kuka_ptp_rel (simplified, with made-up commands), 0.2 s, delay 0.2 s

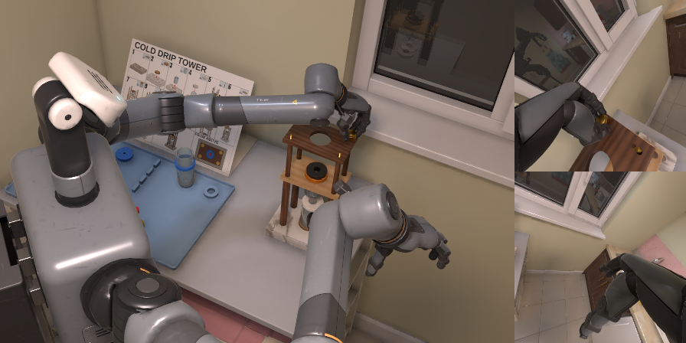R joints 79 94 -65 133 75 -69 64, 541 -224 1338, 0 0 -100, 100 0 0, 96, tips 17 -13 122, 29 106 123, 6 107 125, -18 107 121. L joints 47 38 -34 78 30 -73 45, 734 255 1157, 0 0 -100, -98 -21 0, 15, tips 19 -30 123, 25 -63 124, 6 -60 124, -14 -43 56. Torso joints 868. Base. Camera -14 -780 2315, 30 62 -72, 91 -40 3

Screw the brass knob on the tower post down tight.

L: GRIP(28.5)
L: SET_thumb({thumb_x -1.5, thumb_y 4.7, thumb_z 0.1})
L: SET_index({index_x 1.1, index_y -3.5, index_z 0.0})
L: SET_middle({middle_x 0.0, middle_y -6.9, middle_z 0.1})
L: SET_ring({ring_x -0.1, ring_y 1.0, ring_z 3.6})
